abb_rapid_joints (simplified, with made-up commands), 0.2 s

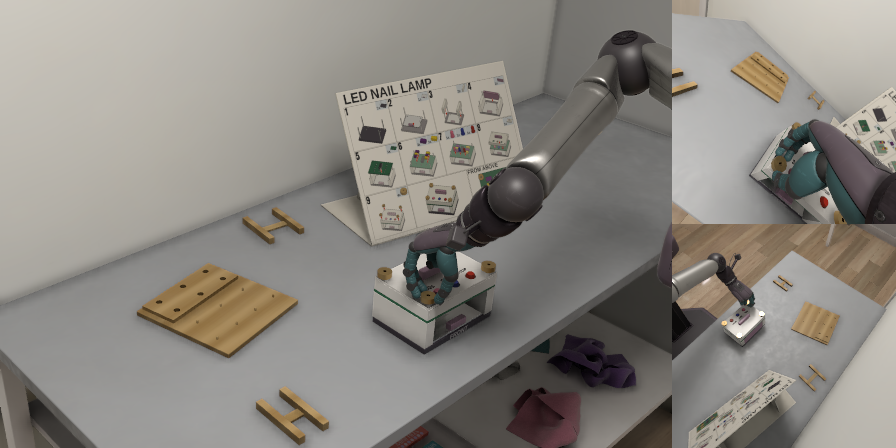R joints 22 94 68 116 38 -75 -79, 455 230 112, 0 0 -100, 99 13 0, 21, tips 14 29 124, 24 65 126, 6 65 125, -10 41 56, -22 41 51. Torso joints 816. Base. Camera -275 1161 891, 62 -61 -49, -69 -73 3
MoveAbsJ [22.3,93.6,67.8,116.3,38.0,-75.0,-79.2], v10, fine, tool0;
g_MoveTo 20.5;
Set_thumb [14.1,29.3,124.2];
Set_index [23.9,64.6,125.6];
Set_middle [5.6,65.0,124.7];
Set_ring [-9.8,41.3,56.0];
Set_little [-21.7,41.4,50.9];
Set_torso [815.7];
Set_base [0.0,0.0,0.0];

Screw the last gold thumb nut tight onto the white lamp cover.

MoveAbsJ [28.6,87.0,63.5,116.1,40.8,-47.9,-104.9], v150, fine, tool0;
g_MoveTo 23.4;
Set_thumb [14.0,29.0,123.4];
Set_index [24.0,65.8,125.5];
Set_middle [5.5,66.7,124.9];
Set_ring [-9.9,41.0,56.1];
Set_little [-21.3,41.4,50.8];
Set_base [0.1,0.0,0.0];
